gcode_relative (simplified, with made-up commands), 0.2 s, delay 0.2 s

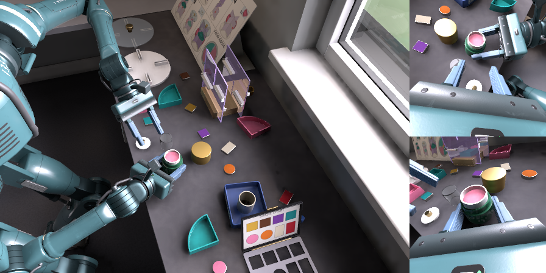R 458 68 770, 50 79 -36, 84 -54 0, 57. L 393 121 824, 46 -52 -72, -75 -66 -1, 53. Base. Camera 510 -493 1631, 4 61 -79, 100 1 5

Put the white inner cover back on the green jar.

T1 G91 G1 X0.0 Y0.0 Z0.0 A0.0 B0.0 C0.0 S47.9
T2 G91 G1 X-5.2 Y4.0 Z-3.7
